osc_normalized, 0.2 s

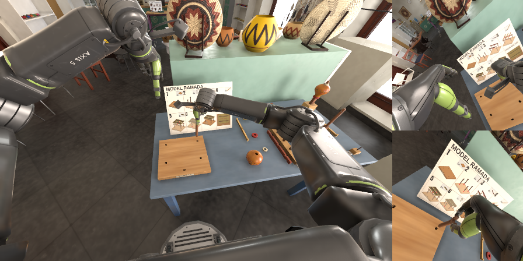R 591 -85 955, 0 1 -100, 100 0 0, 10, tips 16 29 124, 16 62 125, 7 45 63, -10 43 56, -21 40 53. L 534 58 1191, 0 0 -100, -100 0 0, 96, tips 15 12 123, 21 -106 124, 4 -106 125, -13 -107 122, -28 -104 102. Base. Head -8 48. Camera 103 -11 1421, 66 -9 -74, -14 -99 0

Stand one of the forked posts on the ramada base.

[-0.003, -0.003, -0.020, 0.000, 0.001, 0.007, 1.00, 0.000, 0.000, 0.000, 0.000, 0.000, 0.000, 0.000, 0.000, 0.000, 0.000, 0.000, 0.000, 0.000, 0.000, 0.000, 0.000, 0.000, 0.000, 0.000, 0.000, 0.000, -1.00, 0.000, 0.000, 0.000, 0.000, 0.000, 0.000, 0.000, 0.000, 0.000, 0.000, 0.000, 0.000, 0.000, 0.000, 0.000, 0.000, 0.000, 0.000, 0.000, 0.000]
